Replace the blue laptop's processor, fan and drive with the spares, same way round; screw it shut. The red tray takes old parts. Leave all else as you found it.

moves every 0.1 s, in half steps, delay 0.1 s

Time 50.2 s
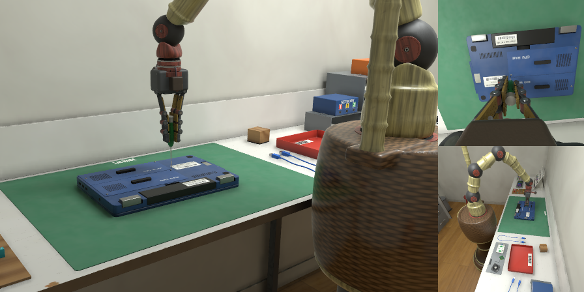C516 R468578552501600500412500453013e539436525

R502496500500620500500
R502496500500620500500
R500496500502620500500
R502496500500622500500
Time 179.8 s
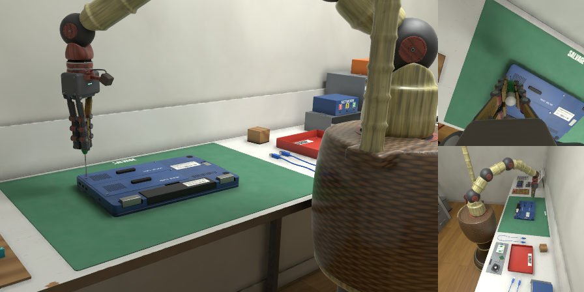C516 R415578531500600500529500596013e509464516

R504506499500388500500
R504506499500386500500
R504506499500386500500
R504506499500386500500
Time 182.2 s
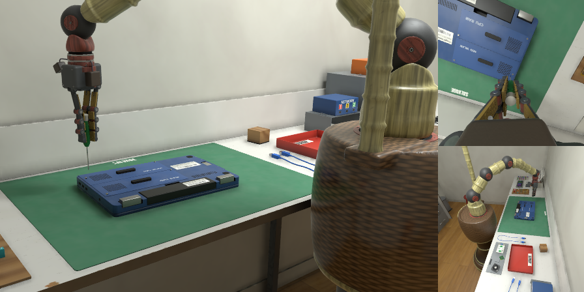C516 R417573533500600500444500417013e512459517

R528490522500614500500
R525492521502614500500
R528492522501614498500
R528490522502614500500
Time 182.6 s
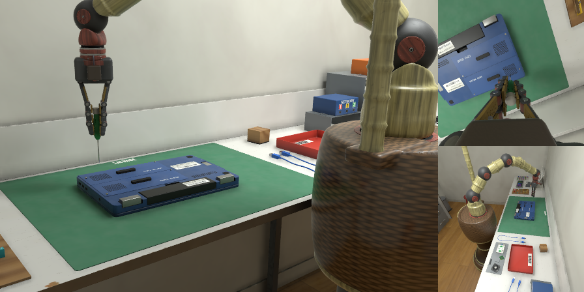C516 R422570538500600500402500482013e516454519

R530492522500614500500
R530494522500614500500
R528492522500614500500
R528496522502614500500
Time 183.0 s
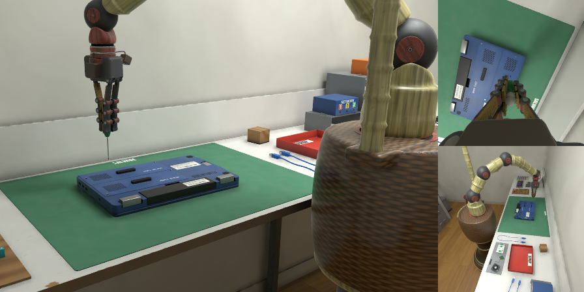C516 R428569542500600500420500560013e519451521

R528494522502614500500
R530496524500614498500
R528494524500614500500
R528494522502614500500
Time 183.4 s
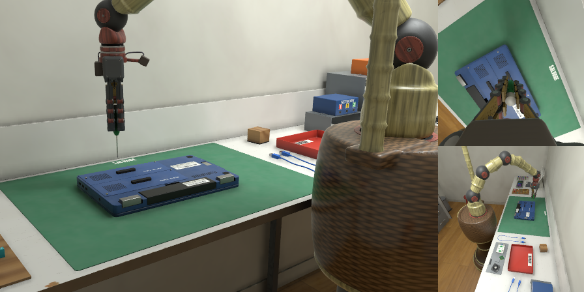C516 R433569547500600500489500599013e522448523

R530496522502614500500
R530496522500614500500
R530496522500616500500
R528498522502616500500
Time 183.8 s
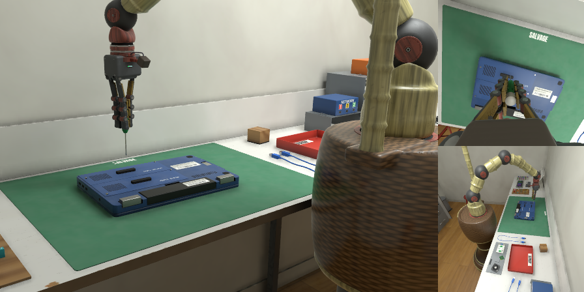C516 R438569552500600500565500576013e525446525

R528496522502614500500
R528496522500614500500
R530498522500614500500
R530498522502614500500
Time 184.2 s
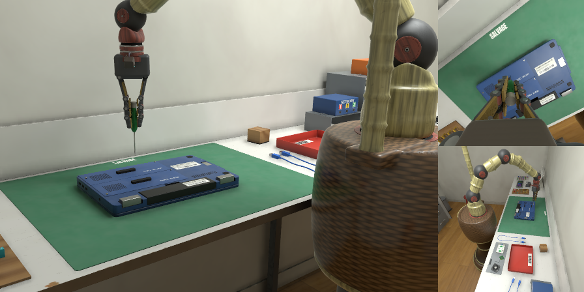C516 R443569557500600500600500503013e528444528

R528500522502614500500
R528500522502614500500
R528502522500614500500
R528502522502614501500
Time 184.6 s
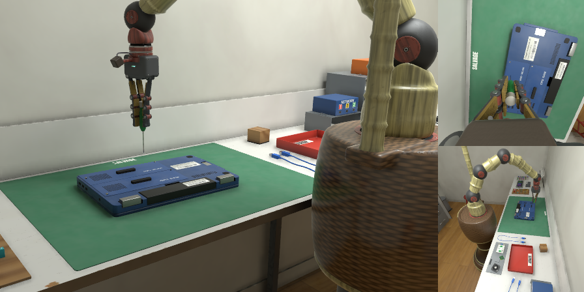C516 R449570562501600500571500429013e531443530

R530506524502612500500
R533512525502606500500
R527518520500576500500
R519518512500542500500
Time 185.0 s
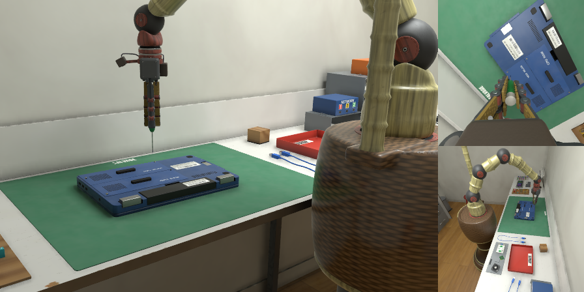C516 R454572567500600500498500400013e533442532

R510510506500516500500
hold
R502496500
hold
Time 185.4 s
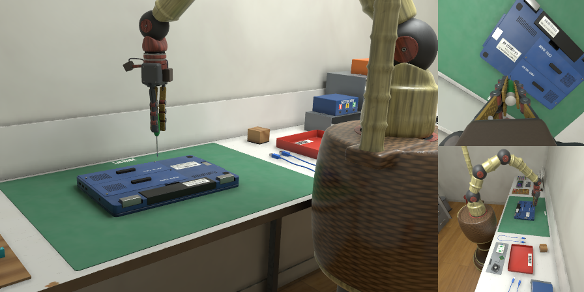C516 R456575569500600500479500402013e533443534

hold
R504496499500502500500
hold
hold
R502496500
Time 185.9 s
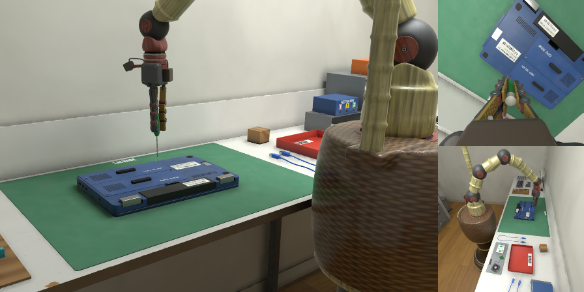C516 R457575569501600500479500402013e533443534

hold
R499502502
R495508503
R495512503500500502500
R496512501
R502518500
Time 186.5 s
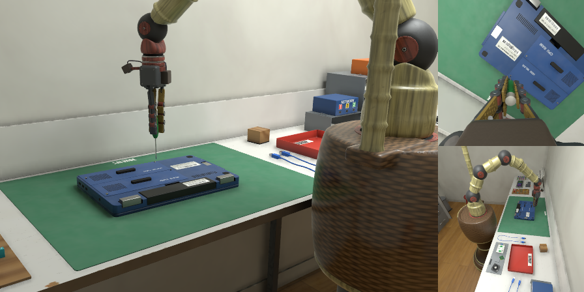C516 R455577569500600500479500402013e532445534

R507522496
R509520496
hold
hold
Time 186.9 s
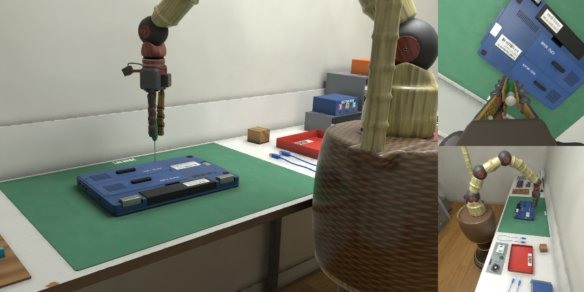C516 R455579569499600501479500402013e531446535

R508520498500452498500
R508520498500406498500
R510520498500384498500
R510520498500382500500
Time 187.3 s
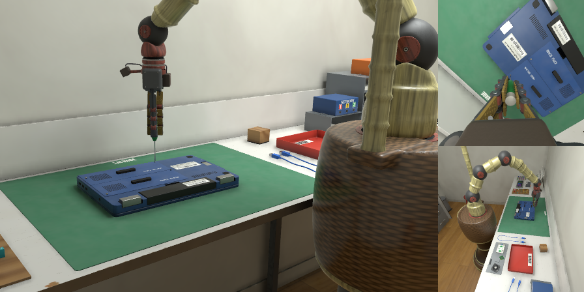C516 R455579569500600500510500401013e531446535

R510520498498382500500
R510520498498382500500
R510522498500382498500
R510522498500380500500
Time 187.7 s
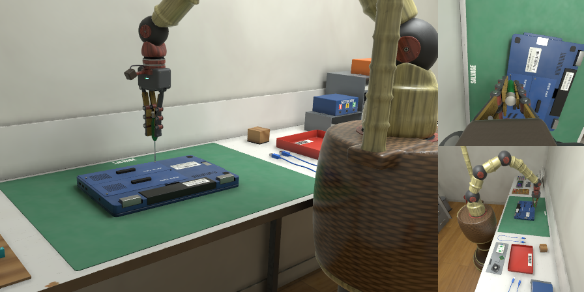C516 R455579570499600500581501441013e531446535

R510522498498380499500
R510522498498382499500
R510522498498382499500
R510522498500382498500
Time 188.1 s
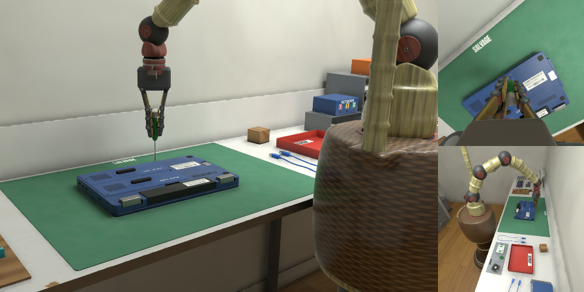C516 R455579570500600500598500521013e531446535

R509522496500382498500
R509522496500382498500
R510522498498380499500
R510522498498380499500
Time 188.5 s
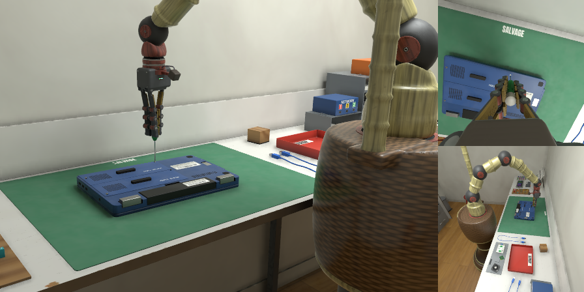C516 R455579570499600501550499587013e531446535

R510522498500382498500
R509522496500382498500
R507520496500382498500
R507518496500382498500
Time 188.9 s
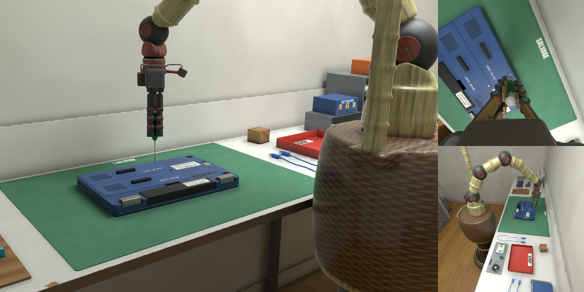C516 R455579570499600500468499595013e531446535

R507516496500382498500
R507514496500382498500
R507512496500380500500
R507510496500380500500
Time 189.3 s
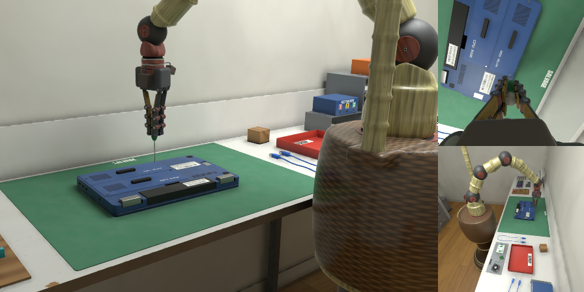C516 R454579570500600500408500540013e530447535

R507508496500382500500
R507506496500382500500
R507506496500382500500
R508504498500388500500
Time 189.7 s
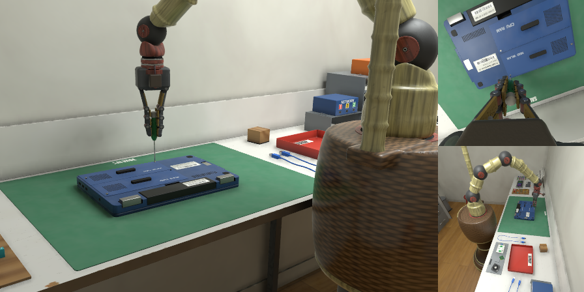C516 R454579570500600500409500458013e531446535

R506500499500428500500
R504494499500478502500
R504492501502542501500
R504492501502592500500
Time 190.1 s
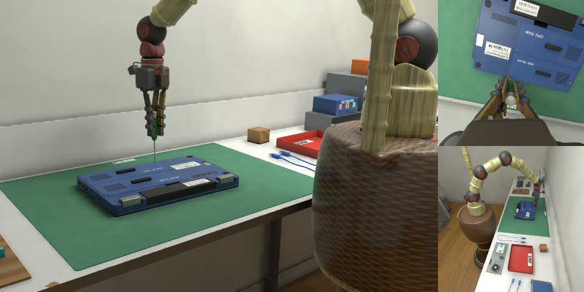C516 R454579570500600500441500419013e531446535

R504494501500616500500
R502496501500620500500
R502496501500620500500
R504496501500620500500
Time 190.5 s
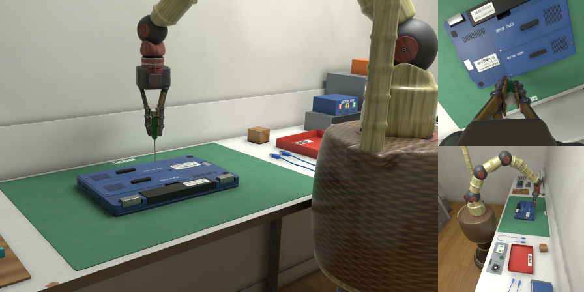C516 R455578570500600500402500480013e531446535

R504496501500620500500
R504496501500620500500
R504496501502620500500
R506498499502620500500
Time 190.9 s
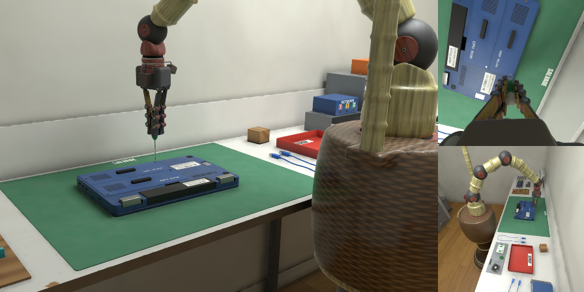C516 R455578570500600500421500561013e531446535

R506498499500622500500
R504496499500622500500
R504496499500620500500
R504496499500620500500
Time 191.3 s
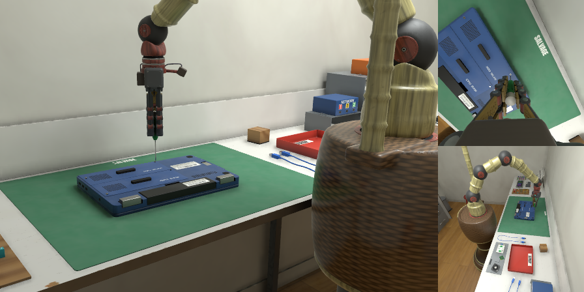C516 R455579570500600500496500600013e531445535

R506496499500622500500
R504496499500622500500
R503496497500620500500
R503496497500620500500
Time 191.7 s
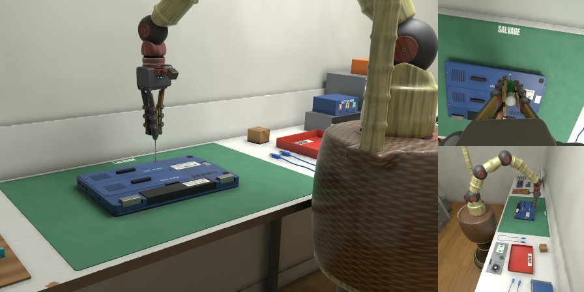C516 R455578570500600500574500567013e532445535

R503496497502620500500
R503498497502620500500
R501498498502622500500
R501498498500614502500
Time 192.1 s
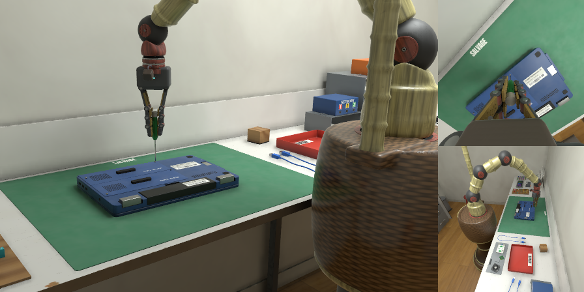C516 R455579570500600500599500488013e531445535

R501502498500572502500
R506506499500528500500
hold
hold
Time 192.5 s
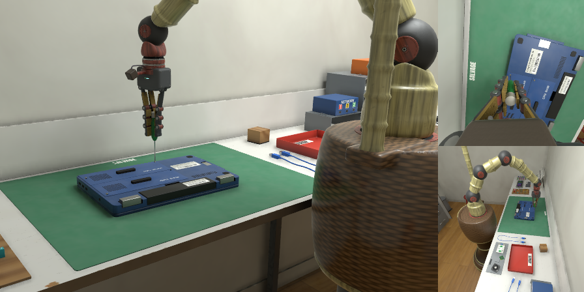C516 R455579569500600500579500438013e531445535

R506506501500452500500
R506506501500402500500
R506506501500378500500
R504506501500378498500
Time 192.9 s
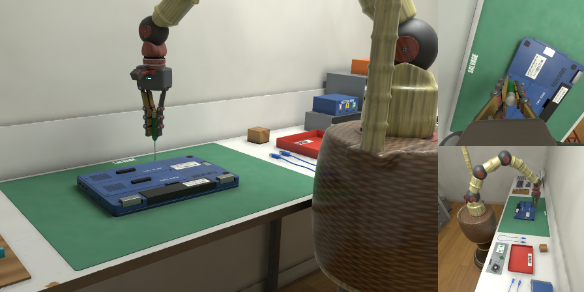C516 R455579570499600500594501466013e532445535

R504506501500378498500
R504504501500376500500
R506504501500376500500
R506506501500376500500
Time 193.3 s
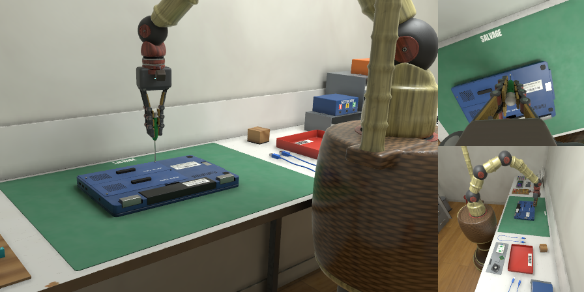C516 R455579570500600500587500549013e531446535

R504504499500376500500
R504504499500376500500
R504504499500376498500
R504506499500376498500
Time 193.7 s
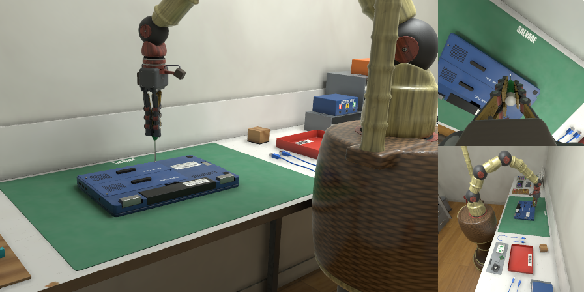C516 R455579570499600500518500598013e531446535

R504506499500376498500
R506506499500376500500
R505504497500378500500
R505504497500378498500
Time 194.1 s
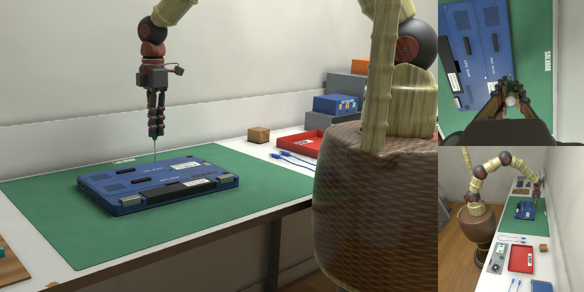C516 R455579570499600500437499577013e531446535

R503506497500376498500
R505506497500376498500
R505506497500376500500
R507506496500376500500
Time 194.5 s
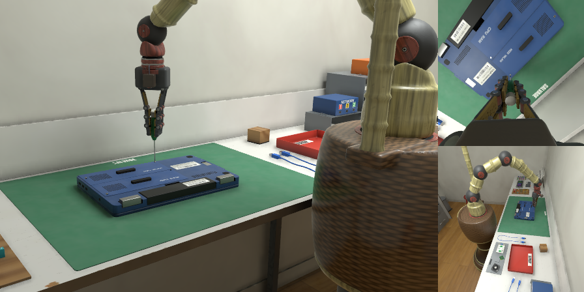C516 R454579570500600500400500502013e531446535

R507506496500376500500
R508504498500384500500
R506498499500424498500
R504492499500476498500
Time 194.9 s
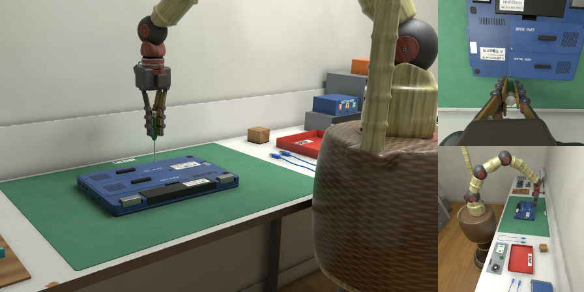C516 R454579570499600500432499426013e531446535

R502492501500540500500
R502492501502590500500
R504494501502616500500
R502494500502620500500
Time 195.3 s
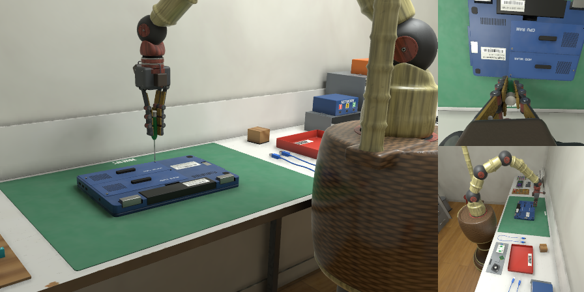C516 R455578570500600500420500440013e531446535

R502496501500620500500
R502496501500620500500
R504496501500622500500
R504496501502622500500
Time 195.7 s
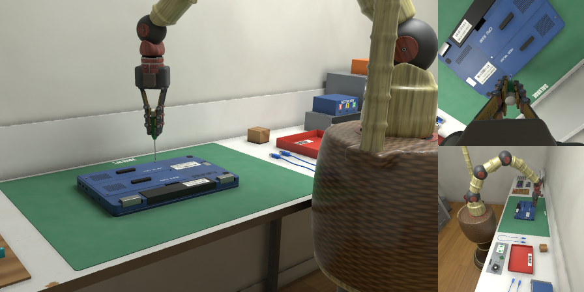C516 R455578570500600500403500522013e531446535

R506496501502620500500
R506496501500620500500
R504496499500622502500
R504498499500622500500
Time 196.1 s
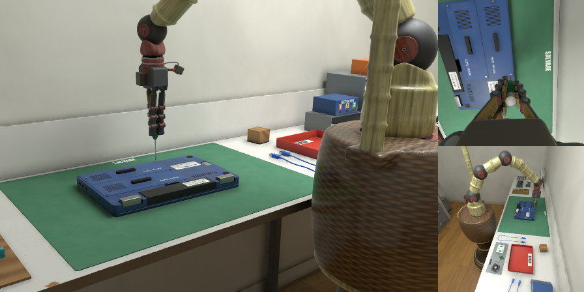C516 R455578570500600500454500589013e531445535

R504498499500620500500
R504496499500620500500
R506496499502620500500
R505496497502620500500
